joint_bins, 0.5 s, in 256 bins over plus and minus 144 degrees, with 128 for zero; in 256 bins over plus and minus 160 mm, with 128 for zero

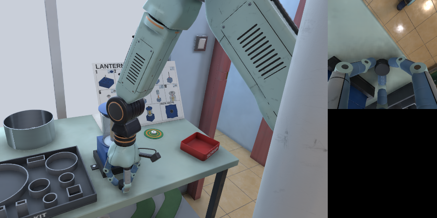R joints -25 35 118 -6 23 -82, 379 186 16, 0 0 -100, -39 92 0, 29, tips 0 -23 146, 19 11 146, -20 11 146. Torso joints 309. Camera -107 358 503, 79 -46 -41, -46 -88 10

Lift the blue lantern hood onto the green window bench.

128 127 128 128 128 128 75 128 125 128 131 130 128 126 130 128 128
